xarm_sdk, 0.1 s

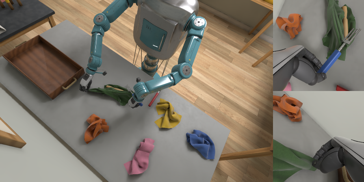R 684 -145 829, 14 0 -99, 99 0 14, 0, tips 17 42 123, 21 56 124, 5 57 124. L 557 216 901, -52 26 -81, -72 37 58, 12, tips 15 -32 124, 20 -60 126, 4 -58 125. Base. Camera 949 357 1792, -44 -20 -87, -60 79 12
right.set_servo_cartesian([684.2, -145.2, 829.4, 172.2, -0.2, 90.2])
right.set_gripper_position(0)
right.move_thumb(16.6, 42.0, 122.6)
right.move_index(20.9, 55.9, 124.1)
right.move_middle(4.6, 57.0, 123.6)
left.set_servo_cartesian([557.4, 216.3, 901.3, 144.6, -0.5, -117.0])
left.set_gripper_position(109)
left.move_thumb(15.1, -31.9, 124.0)
left.move_index(19.7, -60.1, 125.6)
left.move_middle(4.0, -58.3, 125.4)
base.move(0.0, 0.0, 0.0)

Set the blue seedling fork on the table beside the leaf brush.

right.set_servo_cartesian([684.4, -145.7, 829.3, 172.2, -0.2, 90.2])
right.set_gripper_position(3)
right.move_thumb(16.6, 47.5, 120.4)
right.move_index(20.6, 51.1, 122.4)
right.move_middle(4.6, 56.0, 123.2)
left.set_servo_cartesian([552.6, 217.8, 904.0, 140.5, -0.3, -117.0])
left.set_gripper_position(3)
left.move_thumb(10.6, -49.9, 117.8)
left.move_index(19.8, -45.8, 120.5)
left.move_middle(4.4, -52.4, 122.8)
base.move(0.0, -0.1, 0.0)
